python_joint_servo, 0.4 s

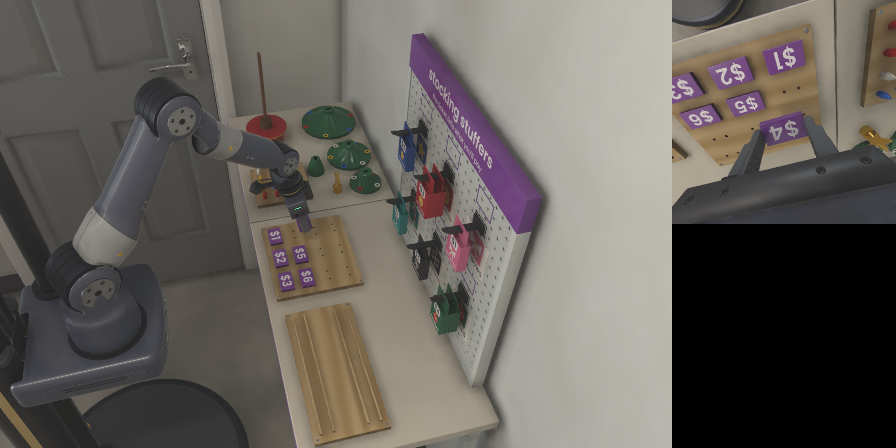R joints -26 47 83 -3 37 28, 540 230 81, 21 6 -98, -2 100 6, 55. Torso joints 527. Base. Camera 336 -869 1177, 18 68 -71, 97 -26 0
arm.servo_j([-0.461, 0.823, 1.451, -0.056, 0.652, 0.490])
arm.gripper.move(0.055)
torso.move(0.527)
base.move(0.000, 0.000, 0.000)

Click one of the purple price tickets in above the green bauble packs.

arm.servo_j([-0.303, 0.691, 1.621, -0.142, 0.335, 0.456])
arm.gripper.move(0.045)
